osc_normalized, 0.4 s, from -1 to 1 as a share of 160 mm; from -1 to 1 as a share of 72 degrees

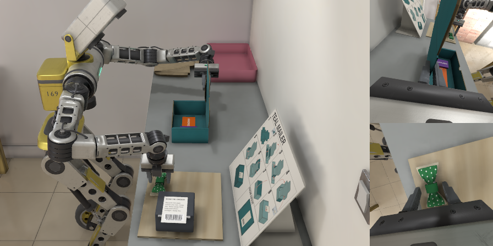R 348 -401 40, 3 26 -97, 99 -11 0, 54. L 559 73 164, -8 -90 -42, -100 9 0, 9. Base. Camera 380 -1558 1001, 4 85 -53, 100 -5 0

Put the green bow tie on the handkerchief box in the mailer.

[0.001, 0.002, -0.042, 0.000, 0.000, 0.000, 0.01, 0.000, 0.000, 0.000, 0.000, 0.000, 0.000, 0.83, 0.000, 0.000, 0.000]
